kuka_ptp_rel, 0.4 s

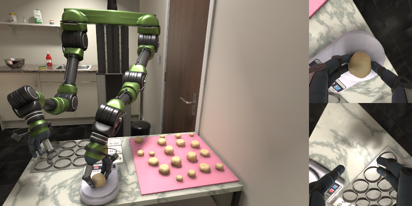R joints 13 27 91 33 -93 131, 643 -293 111, 0 1 -100, -71 -70 -1, 66, tips 0 -42 145, 12 41 146, -12 41 147. L joints -23 56 32 15 -50 157, 755 -86 69, -1 0 -100, 76 -65 -1, 40, tips 0 29 146, 12 -27 147, -12 -29 146. Torso joints 638. Base. Camera 1361 -34 563, -92 22 -32, 22 97 4

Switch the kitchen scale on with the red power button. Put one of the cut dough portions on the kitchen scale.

R: PTP_REL {A1 0.14, A2 -0.01, A3 0.02, A4 0.09, A5 -0.08, A6 -0.08}
R: GRIP(66.5)
L: PTP_REL {A1 -0.08, A2 -0.03, A3 0.03, A4 -0.09, A5 0.01, A6 0.11}
L: GRIP(37.6)
